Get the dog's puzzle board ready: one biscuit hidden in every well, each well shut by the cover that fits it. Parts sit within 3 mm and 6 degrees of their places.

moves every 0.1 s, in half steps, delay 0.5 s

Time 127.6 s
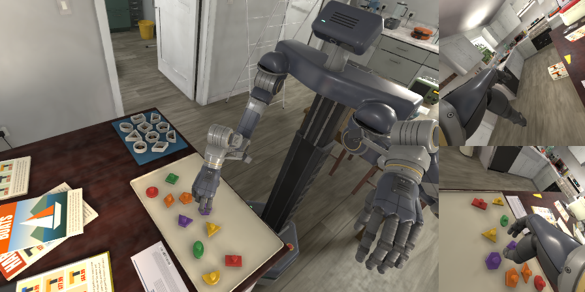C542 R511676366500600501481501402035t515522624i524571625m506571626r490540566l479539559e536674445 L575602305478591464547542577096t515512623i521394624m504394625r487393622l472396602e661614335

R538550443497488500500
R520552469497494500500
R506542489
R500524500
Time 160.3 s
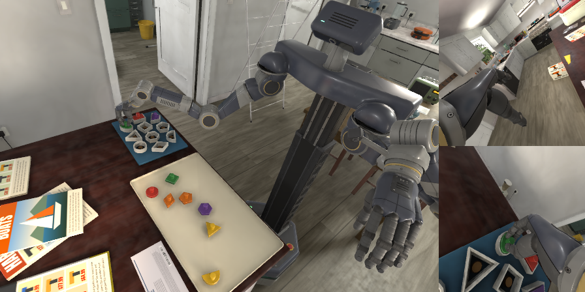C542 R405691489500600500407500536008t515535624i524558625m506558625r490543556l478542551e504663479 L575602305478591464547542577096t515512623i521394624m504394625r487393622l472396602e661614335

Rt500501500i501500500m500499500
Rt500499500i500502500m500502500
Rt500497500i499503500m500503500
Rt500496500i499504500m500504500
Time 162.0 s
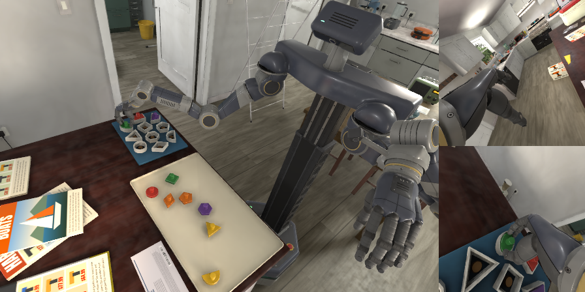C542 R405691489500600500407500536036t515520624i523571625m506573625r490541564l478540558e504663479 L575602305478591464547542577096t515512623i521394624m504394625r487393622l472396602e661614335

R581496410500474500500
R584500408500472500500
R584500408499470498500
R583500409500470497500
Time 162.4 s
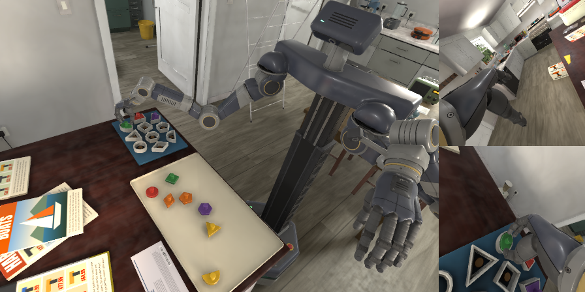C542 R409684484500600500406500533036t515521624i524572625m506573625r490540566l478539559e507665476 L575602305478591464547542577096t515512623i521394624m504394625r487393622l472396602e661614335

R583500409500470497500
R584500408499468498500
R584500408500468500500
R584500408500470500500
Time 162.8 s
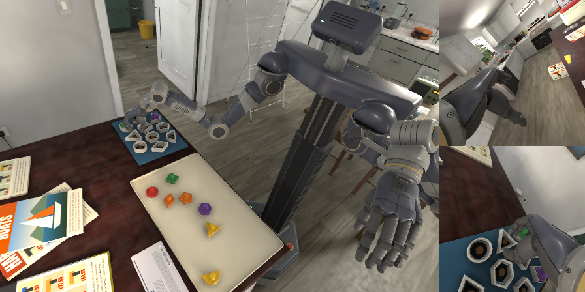C542 R424683467499600500401499517036t515521624i523572625m506572625r490540566l478539559e516673472 L575602305478591464547542577096t515512623i521394624m504394625r487393622l472396602e661614335

R581498408499472498500e526512496
R581500410499474498500
R573510420499480498500
R558522436499486498500
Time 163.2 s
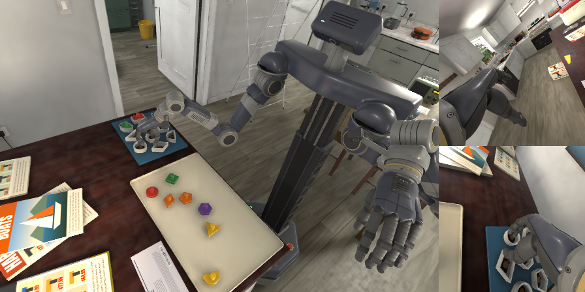C542 R445683444500600500400500491036t515521624i523572625m506572625r490540566l478539559e529681469 L575602305478591464547542577096t515512623i521394624m504394625r487393622l472396602e661614335

R537530460499492498500
R515532487
R503524500
R500510503
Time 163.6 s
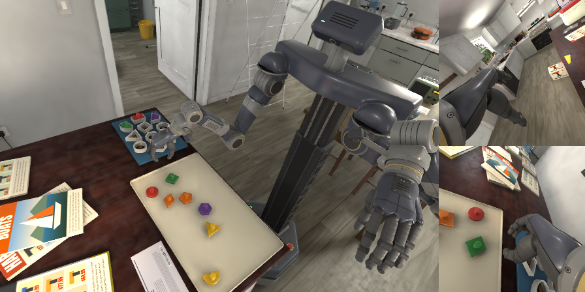C542 R461683425499600500404499472036t515521624i523572625m506572625r490540566l478539559e534683468 L575602305478591464547542577096t515512623i521394624m504394625r487393622l472396602e661614335

hold
hold
hold
hold
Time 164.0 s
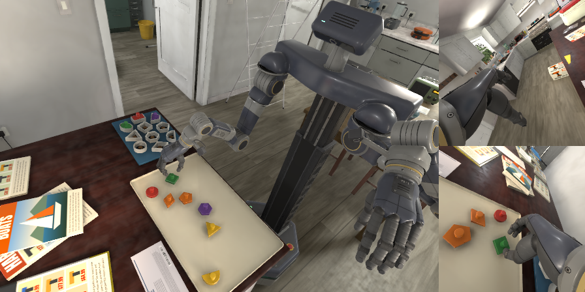C542 R470690416500600500406500466036t515521624i523572625m506572625r490540566l478539559e540685469 L575602305478591464547542577096t515512623i521394624m504394625r487393622l472396602e661614335

hold
R500500506
hold
R498498504
R500498503
hold
R501502502t500503500i500497500m500496500
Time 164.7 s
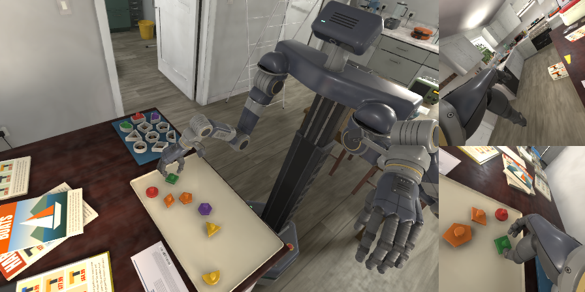C542 R470691416500600500406500466036t515521624i523572625m506572625r490540566l478539559e540685469 L575602305478591464547542577096t515512623i521394624m504394625r487393622l472396602e661614335

R500516503t500504500i500496500
R500530503m500495500
R500526503t500503500i500496500m500495500
R501516502t500503500i500496500
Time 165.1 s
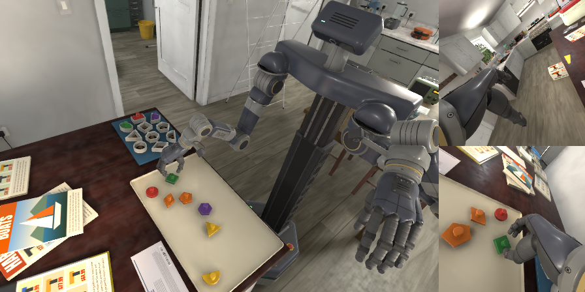C542 R470691416500600500406500466036t515521624i523572625m506572625r490540566l478539559e540685469 L575602305478591464547542577096t515512623i521394624m504394625r487393622l472396602e661614335

Rt500503500i500496500m500495500
Rt500503500i500496500m500495500
R500500503t500503500i500496500m500495500
Rt500503500i500496500m500495500
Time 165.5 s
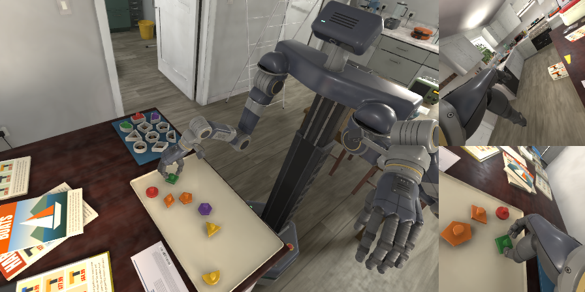C542 R470695416500600500406500466028t515525624i523568625m506567625r490540566l478539559e542686471 L575602305478591464547542577096t515512623i521394624m504394625r487393622l472396602e661614335

Rt500504500i500496500m500496500
Ri500496500
Rt500504500i500496500m500501500
R501498502t500503499i500499499m500498499
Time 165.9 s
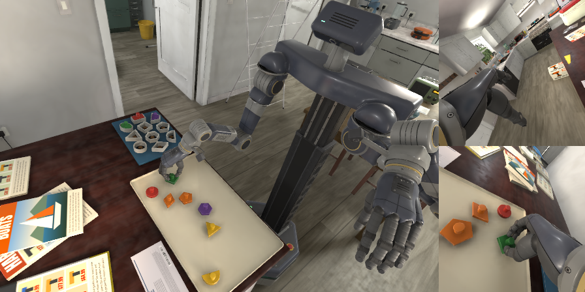C542 R470696416500600500406500466019t515528624i523563625m506561625r490540566l478539559e542686471 L575602305478591464547542577096t515512623i521394624m504394625r487393622l472396602e661614335

R500486503t501511496i499496498m499494497r500501498l501500499
R497472508t501514495i499495497m499491496r500500497l501500497
R485460529t501513496i499494498
R472454553500504500500m500494498r500500497
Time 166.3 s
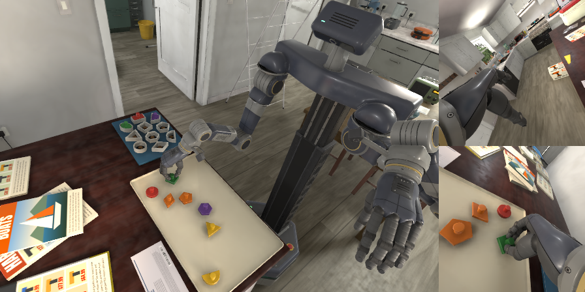C542 R470696416500600500406500466013t515531624i523559625m506558626r490540566l478539559e542686471 L575602305478591464547542577096t515512623i521394624m504394625r487393622l472396602e661614335

R456460581500506500500i498492498m500497499r500500497l500500498
R447474600500508500500i498490497l500500498
R440486608500510500500t501511497i498488496r500500497l500501498
R440494611500510500500t502512497l501501498
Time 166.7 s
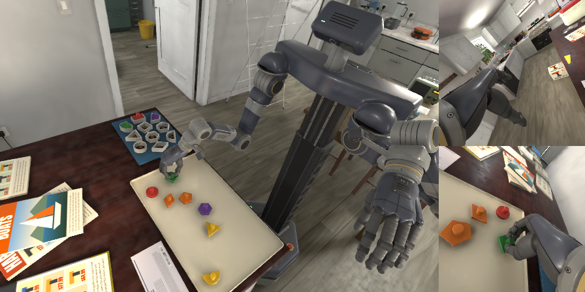C542 R470693416500600500406500466009t516533623i523559625m506556625r490540564l479540558e541686470 L575602305478591464547542577096t515512623i521394624m504394625r487393622l472396602e661614335

R440498611500510500500t502514496i498487496m500498500r500501497l500501498
R439498609500510500500t503516494i497486495m500497499l500501498
R440500611500510500500t504517494
R440500611501510502500t504518493i497484494m500495498r500501499l500501498
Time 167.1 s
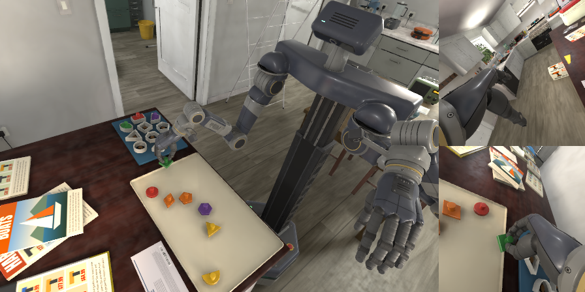C542 R460685432500600500405500470007t515535623i524561626m506552623r490540561l479540555e536684471 L575602305478591464547542577096t515512623i521394624m504394625r487393622l472396602e661614335

R440500608501510502500
R442500607500510500500r499501499
R450502594
R460504575501504502500t505517494i496483493m500499499r499501499
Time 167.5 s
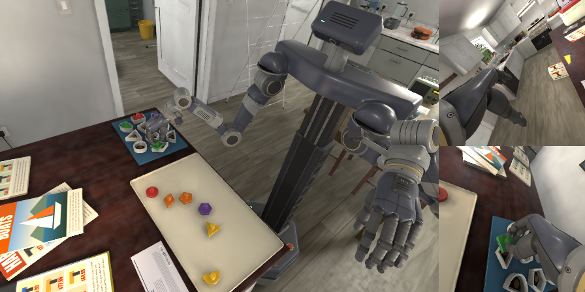C542 R447685456501600500403501477006t514535623i524560626m506552624r490541558l479541552e530682475 L575602305478591464547542577096t515512623i521394624m504394625r487393622l472396602e661614335

R474508549
R487512527t505516495i496484494m500499500r500501499
R496508511
Rt506515495i496485495m500500501
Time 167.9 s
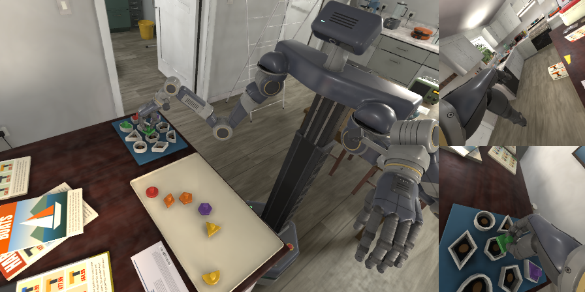C542 R433685480501600500401501484004t514536623i525560626m506550623r490542557l478542551e520677480 L575602305478591464547542577096t515512623i521394624m504394625r487393622l472396602e661614335

R503498500t506514495i496486495
Rt506512496i496486495m500501501
Rt505510497i497487495m500502501
Rt504509497
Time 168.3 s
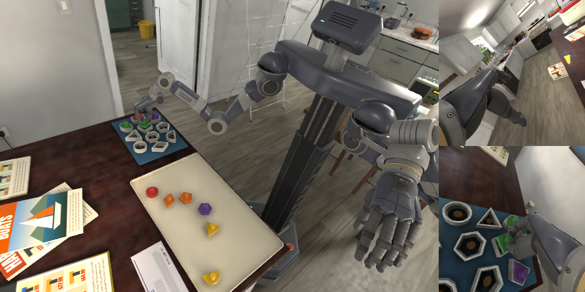C542 R426687492501600500401501486004t514536623i525560626m506551623r490542556l478542551e516674484 L575602305478591464547542577096t515512623i521394624m504394625r487393622l472396602e661614335

Ri498488496m501503501
R502500499t504509497
Rt504510497i497486495
Rt504511497i497483494m500501501
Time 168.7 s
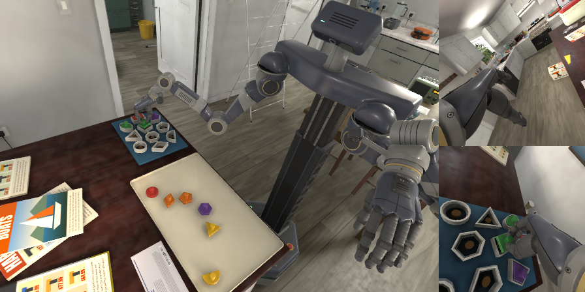C542 R426687493500600500401500486005t515536624i524561626m506551624r490543556l478542550e516674484 L575602305478591464547542577096t515512623i521394624m504394625r487393622l472396602e661614335

Rt503512496
Ri497484494
R504498505494496502500i497487495
R505498509487490506500t504512496i497488495m500501500
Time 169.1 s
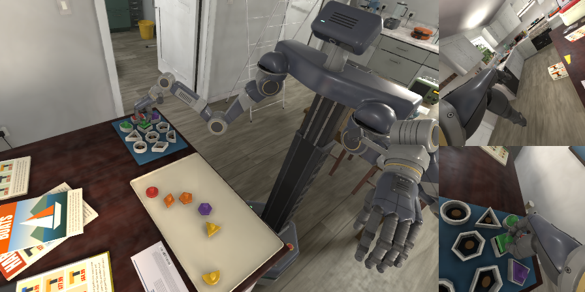C542 R426688492500600500401500486006t516536624i524561626m506552624r490543556l478542550e516674484 L575602305478591464547542577096t515512623i521394624m504394625r487393622l472396602e661614335

R505502512484486506500t504511497i497489496
R504504510486488505500t504510497m500502501
R502506506490492504500t504511497i497485495m500501501
R501512504t504512496i497485494
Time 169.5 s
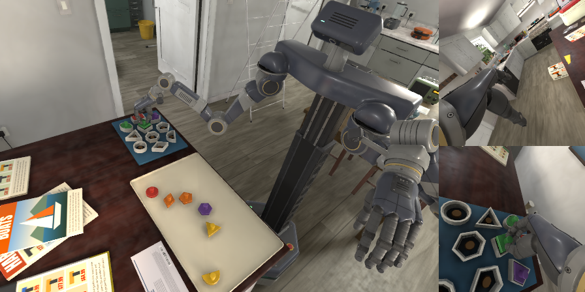C542 R426688492500600500401500486006t515535624i525560626m506552625r490543556l478542550e516674484 L575602305478591464547542577096t515512623i521394624m504394625r487393622l472396602e661614335

R503514503
R503512500i498488495
R503508500i498488496
Ri498487495
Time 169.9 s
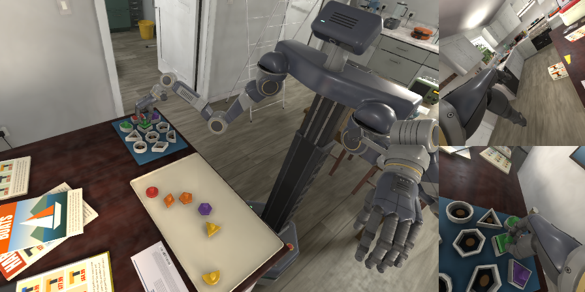C542 R426688494497599489403494477007t516535624i524560626m506552625r490543556l478542550e517675486 L575602305478591464547542577096t515512623i521394624m504394625r487393622l472396602e661614335

Ri497485494
hold
hold
Rt502507498i499492497
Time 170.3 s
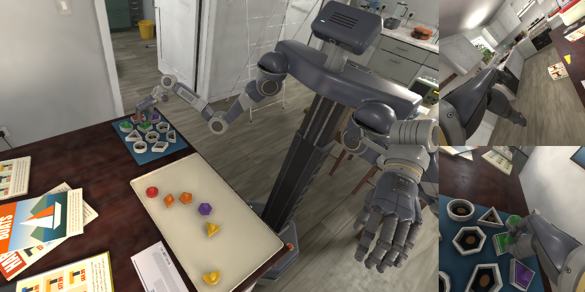C542 R426691494496599488403494477006t516535624i524560626m506552625r490543556l478542550e518676486 L575602305478591464547542577096t515512623i521394624m504394625r487393622l472396602e661614335

Rt500501500i501500500m500501500
Rt500499500i500502500m500502500
Rt500497500i499503500m500503500
Rt500495500i499503500m500504500
R501502502t500490500i499506499m500513500r500499502l500499501
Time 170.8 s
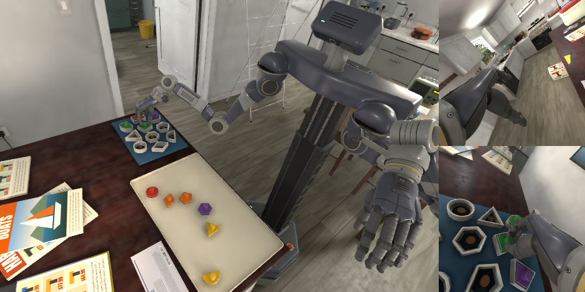C542 R426691494496599488403493477006t516535624i524560626m506552625r490543556l478542550e518676486 L575602305478591464547542577096t515512623i521394624m504394625r487393622l472396602e661614335

Rt500483500i500510499m500520500r500498506l501498505
Rt500482501i500507500m500515501r500499504l500498504
Rt499484501m500507501r500499503l501498504
Rt499492500r500499505l500499504
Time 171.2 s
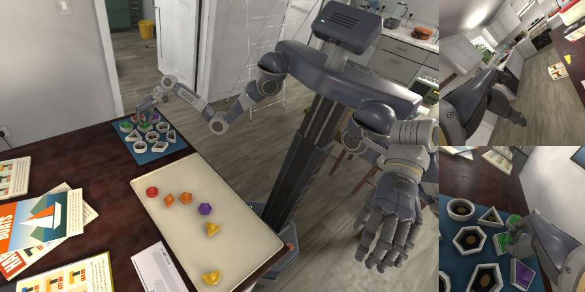C542 R426691494496599488403494477011t516534624i524564626m506555625r490543556l478542550e518676486 L575602305478591464547542577096t515512623i521394624m504394625r487393622l472396602e661614335

Rt500504500i500499500
Rt500507500r500500504l500501503
R503492500t500507501l501500502
R505480496
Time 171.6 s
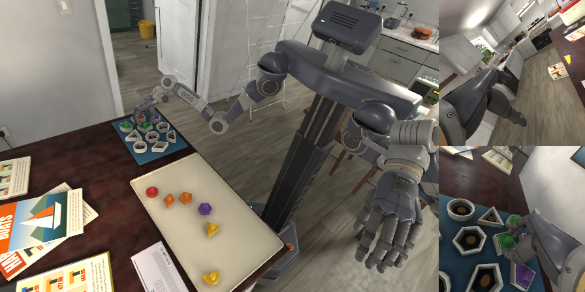C542 R426692494497599488403494477041t515516624i524573626m506573625r490541560l478540555e518676486 L575602305478591464547542577096t515512623i521394624m504394625r487393622l472396602e661614335

R514470480500498500500t500502500
R529466454
R543470428502498499500
R557480407502496499500
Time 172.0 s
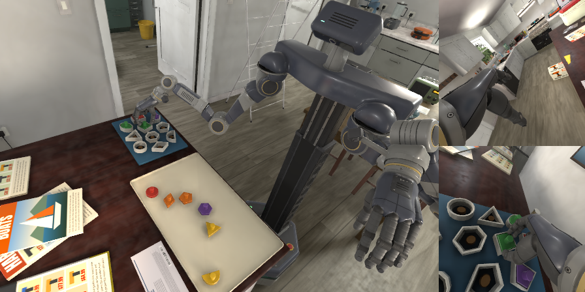C542 R427691494497599488403494477037t515520624i524572626m506572626r490540565l478539559e518676486 L575602305478591464547542577096t515512623i521394624m504394625r487393622l472396602e661614335

R564490397503494500500
R565494392504492499500
R564498394503492497500
R564500394503492497500
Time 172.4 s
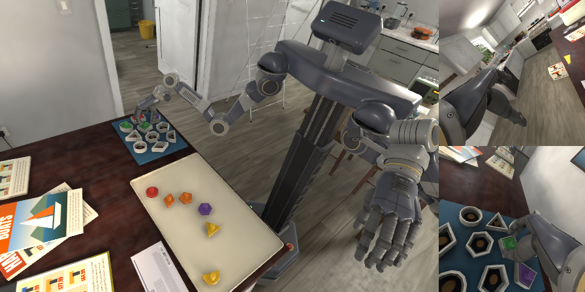C542 R431685486497599488403494476035t515522624i524572626m506572626r490540566l479539559e519676484 L575602305478591464547542577096t515512623i521394624m504394625r487393622l472396602e661614335

R565498392504490499500
R562498392504490499500
R564500394504492499500
R564498394504492499500
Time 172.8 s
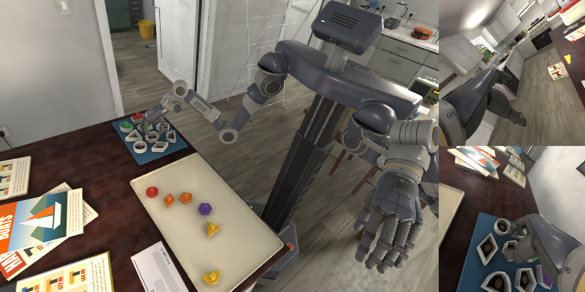C542 R445683463497600491404495471035t515522624i524572626m506572626r490540566l479539559e528682478 L575602305478591464547542577096t515512623i521394624m504394625r487393622l472396602e661614335

R564498394503492497500
R564500394503492497500
R564502394504492499500
R564504394503494500500
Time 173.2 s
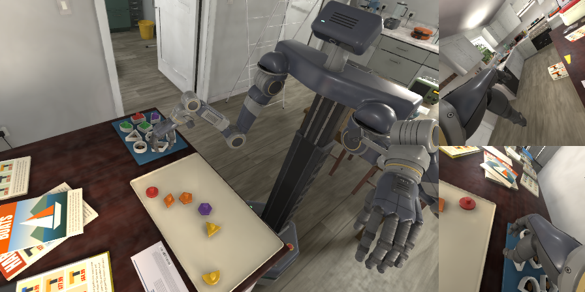C542 R461683436499600495407497464035t515522624i524572626m506572626r490540566l479539559e537685473 L575602305478591464547542577096t515512623i521394624m504394625r487393622l472396602e661614335

R557512405502496499500
R548522421
R533528447500498500500
R517528474
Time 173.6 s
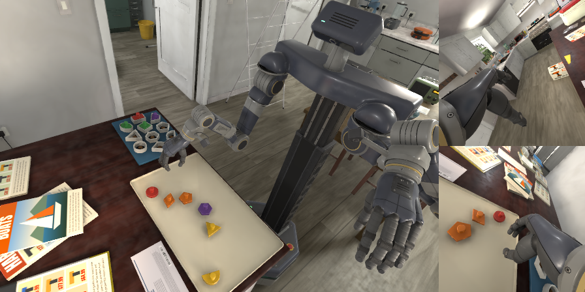C542 R474683415500600498409499459035t515522624i524572626m506572626r490540566l479539559e538684468 L575602305478591464547542577096t515512623i521394624m504394625r487393622l472396602e661614335

R506520495
R501508502
hold
R500500503
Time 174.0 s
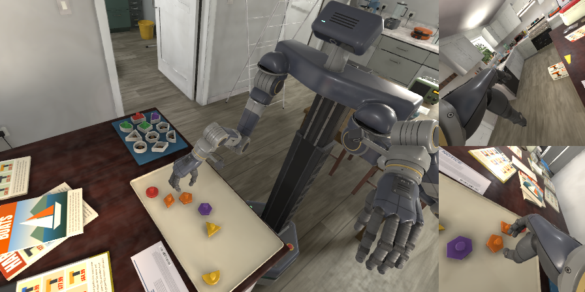C542 R486688394500600500410500456035t515522624i524572626m506572626r490540566l479539559e539683461 L575602305478591464547542577096t515512623i521394624m504394625r487393622l472396602e661614335

hold
hold
hold
R500498506
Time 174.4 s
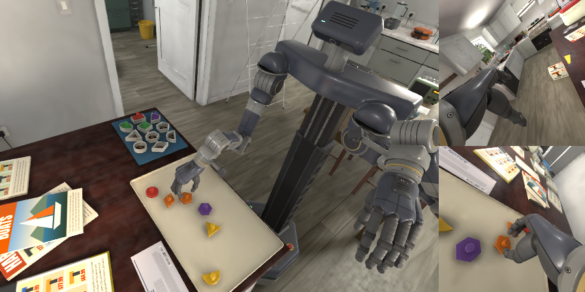C542 R487691392500600500410500456035t515522624i524572626m506572626r490540566l479539559e540683462 L575602305478591464547542577096t515512623i521394624m504394625r487393622l472396602e661614335

hold
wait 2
R498516504t500505500i500493500m500494500
R498530504
R498526504i500493500m500494500
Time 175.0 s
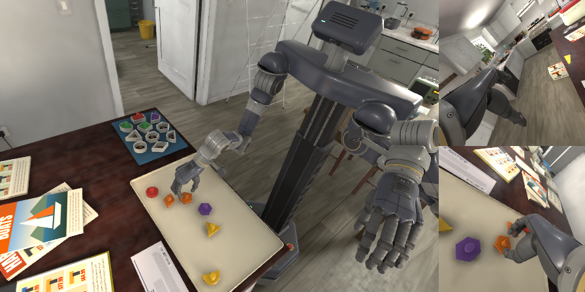C542 R487691393500600500410500456035t515522624i524572626m506572626r490540566l479539559e541683462 L575602305478591464547542577096t515512623i521394624m504394625r487393622l472396602e661614335

R500516503t500504500i500493500m500494500
Rt500504500i500493500m500494500
Rt500504500i500493499m500494499
Rt500504500m500494499
Rt500504500m500495500
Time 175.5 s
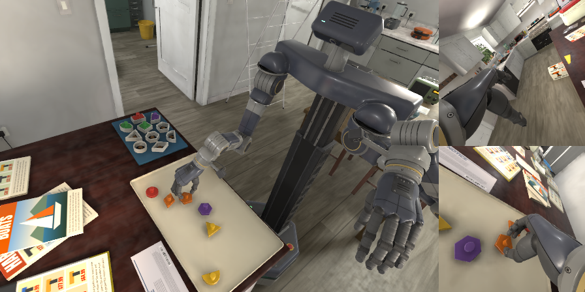C542 R487694393500600500410500456027t515525624i524567626m506568626r490540566l479539559e542684463 L575602305478591464547542577096t515512623i521394624m504394625r487393622l472396602e661614335

Rt500503499i499498499m500499499
Rt501509497i499495498m500498498r500500498l500501498
Rt501514495i498492497m500496497r500500497l500500497
R500498503
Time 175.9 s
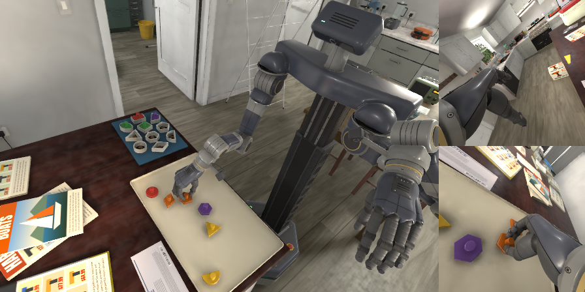C542 R486696393500600500410500456015t515530624i524559626m506561626r490540566l479539559e542685464 L575602305478591464547542577096t515512623i521394624m504394625r487393622l472396602e661614335

R500488503i498491497m500495498r500500497l501500498
R498474510r500500497l501501498
R491458526l501501498
R484450549t502512496r500500497l500500498
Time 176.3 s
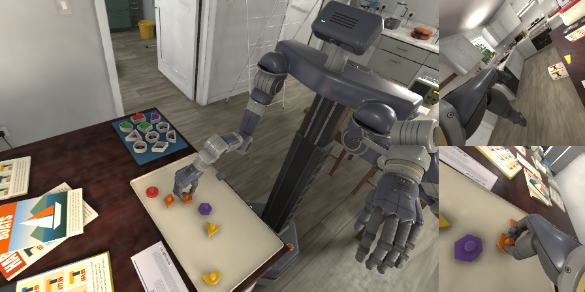C542 R486696393500600500410500456010t515532624i524558625m506558624r490540565l479539558e542685464 L575602305478591464547542577096t515512623i521394624m504394625r487393622l472396602e661614335

R472458578500502500500l500500498
R465472600500504500500
R460484612r500501498l500501498
R460492615500504500500
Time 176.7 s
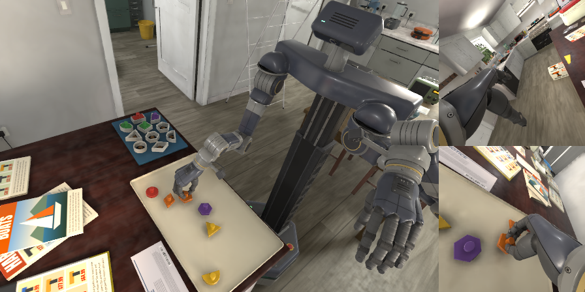C542 R486692394500600500410500456009t515533624i523557625m506557624r490540561l479540555e541684463 L575602305478591464547542577096t515512623i521394624m504394625r487393622l472396602e661614335

R460498615
R460500612502504499500t503515496i498491497m500495498r500501499l500501499
R458500613500506500500t503517495i498490497m499494498
R460500615500506500500t503519494i498488496m499493497
